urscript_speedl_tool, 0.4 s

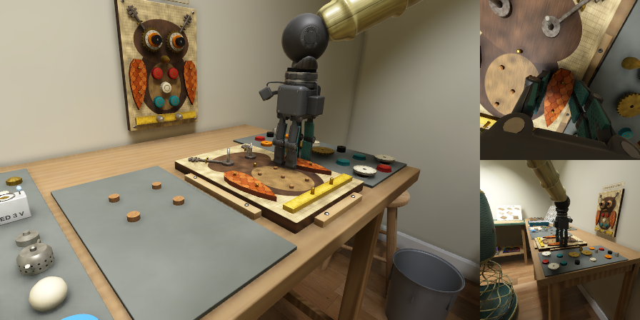R 121 188 565, 0 100 0, 67 0 74, 48. Camera 1008, 1 34 94, 100 -3 0

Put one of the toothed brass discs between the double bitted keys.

speedl(in_tool([0.003, 0.117, -0.090, 0.01, -0.01, -0.37]), a=5)
rq_move(101)
